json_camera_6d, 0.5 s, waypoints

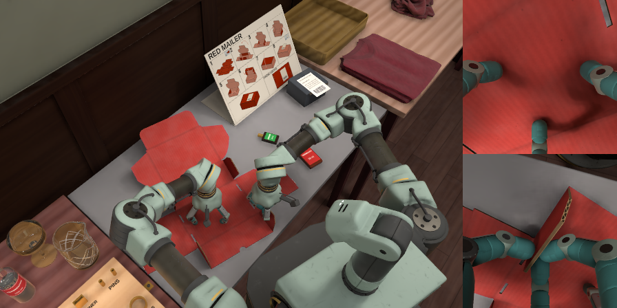R 105 177 1274, 0 59 81, -84 43 -32, 5, tips 0 -14 133, 6 4 133, -9 5 133. L -73 196 1306, 1 58 81, -85 44 -31, 82, tips 0 51 146, 42 -24 145, -41 -24 146. Base. Camera 1185, 0 -59 -81
{"right": {"position": [0.105, 0.177, 1.274], "rotation": [0.536, 0.682, -0.498, -0.844, 0.432, -0.316], "gripper": 0.005, "thumb": [0.000, -0.014, 0.133], "index": [0.006, 0.004, 0.133], "middle": [-0.009, 0.005, 0.133]}, "left": {"position": [-0.073, 0.196, 1.306], "rotation": [0.535, 0.684, -0.496, -0.845, 0.437, -0.308], "gripper": 0.082, "thumb": [0.000, 0.051, 0.146], "index": [0.042, -0.024, 0.145], "middle": [-0.041, -0.024, 0.146]}, "base": [0.000, 0.000, 0.000]}

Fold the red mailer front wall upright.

{"right": {"position": [0.103, 0.176, 1.276], "rotation": [0.536, 0.682, -0.498, -0.844, 0.433, -0.315], "gripper": 0.000, "thumb": [0.000, -0.001, 0.124], "index": [-0.008, -0.005, 0.119], "middle": [0.007, -0.004, 0.120]}, "left": {"position": [-0.074, 0.205, 1.314], "rotation": [0.534, 0.677, -0.506, -0.846, 0.436, -0.309], "gripper": 0.089, "thumb": [0.000, 0.052, 0.146], "index": [0.045, -0.026, 0.146], "middle": [-0.045, -0.027, 0.147]}, "base": [0.000, 0.000, 0.000]}
